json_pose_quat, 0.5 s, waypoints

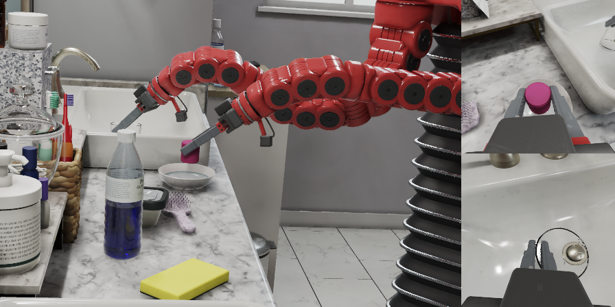R 575 -697 947, 27 -64 -72, -93 -35 -4, 8. L 685 -380 985, 35 -69 -63, -89 -45 0, 38. Camera 1957 628 1400, -79 -56 -25, -59 80 7
{"right": {"position": [0.575, -0.697, 0.947], "rotation": [0.196, 0.758, -0.534, 0.319], "gripper": 0.008}, "left": {"position": [0.685, -0.380, 0.985], "rotation": [0.224, 0.769, -0.472, 0.367], "gripper": 0.038}}

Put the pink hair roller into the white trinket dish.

{"right": {"position": [0.575, -0.697, 0.949], "rotation": [0.196, 0.759, -0.534, 0.318], "gripper": 0.038}, "left": {"gripper": 0.033}}
